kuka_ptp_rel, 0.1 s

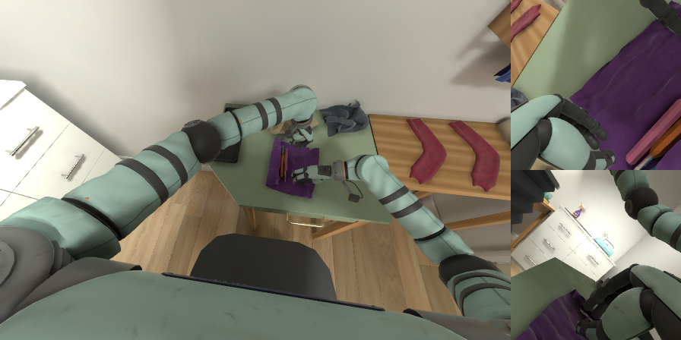R joints 22 41 -29 103 120 -68 -51, 389 -94 804, 0 49 -87, 0 87 49, 13, tips 13 27 105, 18 52 105, 3 52 105. L joints 77 4 -57 49 87 -86 -11, 539 -78 809, 10 39 -91, -4 92 39, 12, tips 13 -27 104, 18 -51 105, 3 -51 105. Torso joints 228. Base. Camera 137 8 1333, 46 8 -88, 13 -99 -2

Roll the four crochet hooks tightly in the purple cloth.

R: PTP_REL {A1 0.24, A2 1.67, A3 -0.21, A4 1.93, A5 -1.86, A6 0.49, A7 2.65}
R: GRIP(12.3)
L: PTP_REL {A1 -0.72, A2 0.57, A3 0.56, A4 2.04, A5 -0.57, A6 1.63, A7 -0.65}
L: GRIP(12.3)
